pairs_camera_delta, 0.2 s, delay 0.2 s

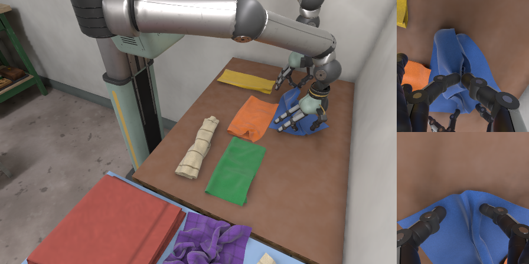R 397 -18 878, 2 72 69, -100 2 0, 44, tips 0 -32 145, 23 102 129, 0 30 147, -23 103 129. L 398 -191 938, 16 73 67, 95 6 -30, 0, tips 0 7 145, 23 -78 145, 0 -11 146, -23 -79 145. Base. Camera 1429, -2 -71 -70

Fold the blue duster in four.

R: position x=+0 y=+4 z=+4 grip=+1 thumb thumb_x=+0 thumb_y=+0 thumb_z=+0 index index_x=+0 index_y=+0 index_z=+0 middle middle_x=+0 middle_y=+1 middle_z=+0 ring ring_x=+0 ring_y=-1 ring_z=+0 | L: position x=+0 y=+0 z=+0 thumb thumb_x=+0 thumb_y=-13 thumb_z=-6 index index_x=+0 index_y=+0 index_z=+0 middle middle_x=+0 middle_y=+19 middle_z=-9 ring ring_x=+0 ring_y=-1 ring_z=+0 | base forward=+0 left=+0 turn_left=+0.0
